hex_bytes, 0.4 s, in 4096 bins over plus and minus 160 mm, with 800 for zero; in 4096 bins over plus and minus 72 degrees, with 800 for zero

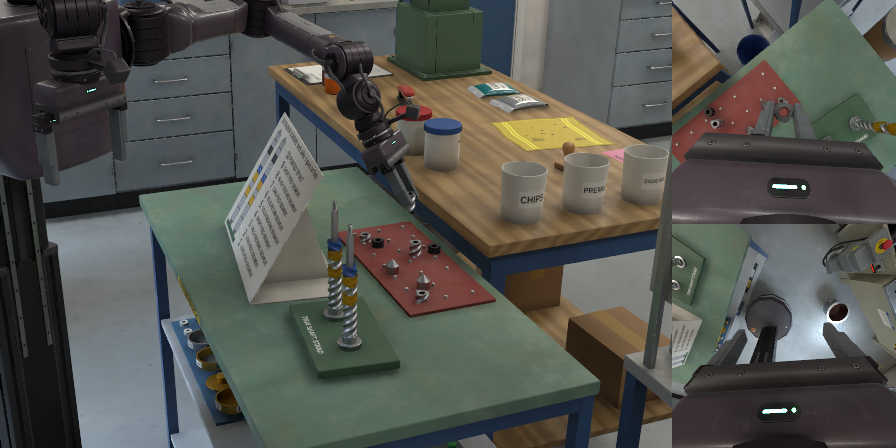R -342 456 1253, 0 100 0, -58 0 -82, 110. L 139 698 1732, 46 86 -20, -41 0 -91, 26. Base. Camera 924, 0 40 92, 100 0 0

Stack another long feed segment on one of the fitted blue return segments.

800800800800800800000814BF35AC7D97FD831DA1800800800
